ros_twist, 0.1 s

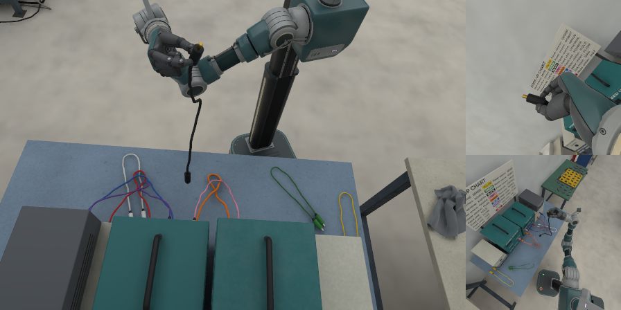R 314 -516 651, 71 67 24, 69 -73 1, 6, tips 15 32 124, 15 62 125, 6 45 62, -10 43 56, -22 42 51. Base. Camera 788 -620 1108, -44 22 -87, 31 95 8

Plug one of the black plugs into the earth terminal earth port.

twist: {linear: {x: 0.000, y: 0.000, z: 0.000}, angular: {x: 0.00, y: 0.00, z: 0.00}}
gripper: {position: 0.000}
thumb: {thumb_x: 0.000, thumb_y: 0.000, thumb_z: 0.000}
index: {index_x: 0.000, index_y: 0.000, index_z: 0.000}
middle: {middle_x: 0.000, middle_y: 0.000, middle_z: 0.000}
ring: {ring_x: 0.000, ring_y: 0.000, ring_z: 0.000}
little: {little_x: 0.000, little_y: 0.000, little_z: 0.000}
cmd_vel: {linear: {x: 0.000, y: 0.000}, angular: {z: 0.00}}
